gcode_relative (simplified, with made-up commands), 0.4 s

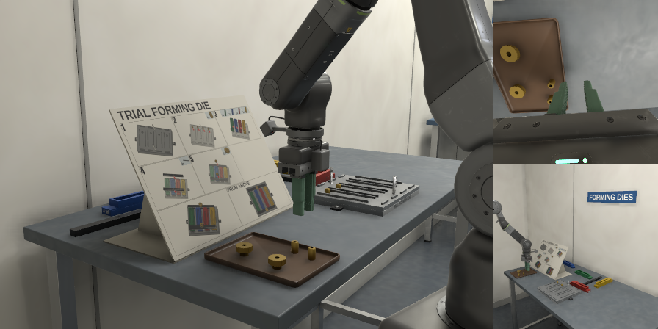R 458 -32 77, 0 -1 -100, 25 -97 1, 25. Base. Camera -199 644 358, 76 -62 -21, -63 -77 0

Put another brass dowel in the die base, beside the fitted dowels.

G91 G1 X-23.9 Y42.1 Z-15.3
